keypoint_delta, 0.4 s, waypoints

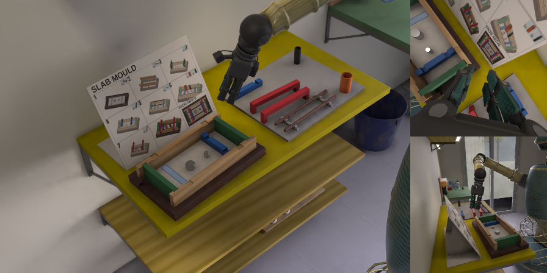R -1 1009 1274, -36 93 6, 16 0 99, 30. Base. Camera 1141, -5 68 73, 100 7 0

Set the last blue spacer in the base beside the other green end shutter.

R544536596488484457447484455 B500500500
